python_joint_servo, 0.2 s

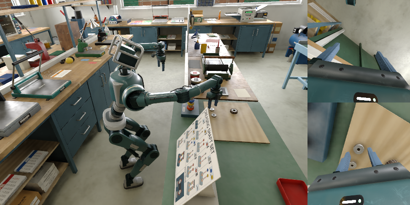R joints 105 35 -105 54 -76 92 -83, 600 -314 50, 0 1 -100, 98 18 0, 52. L joints 138 55 -117 103 -62 98 -137, 413 284 161, 0 0 -100, 0 100 0, 110. Torso joints 267. Base. Camera -134 -1245 807, 24 81 -54, 95 -31 -4
right.servo_j([1.828, 0.606, -1.835, 0.944, -1.328, 1.600, -1.441])
right.gripper.move(0.052)
left.servo_j([2.403, 0.966, -2.035, 1.795, -1.083, 1.715, -2.386])
left.gripper.move(0.110)
torso.move(0.267)
base.move(0.000, 0.000, 0.000)

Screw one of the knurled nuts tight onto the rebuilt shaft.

right.servo_j([1.794, 0.616, -1.838, 0.965, -1.339, 1.561, -1.432])
